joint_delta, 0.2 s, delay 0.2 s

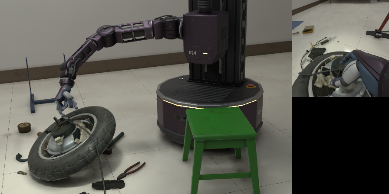R joints 84 64 -111 61 -56 34 -143, 575 -406 260, 15 66 -73, 74 -57 -36, 33, tips 13 8 105, 12 71 106, 6 37 62, -8 34 54, -18 32 49. Torso joints 35. Camera 1852 735 877, -81 -48 -32, -50 87 -4

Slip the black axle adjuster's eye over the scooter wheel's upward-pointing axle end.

R648594427682353525667501t500500500m500500500r500500501l500500500 T501
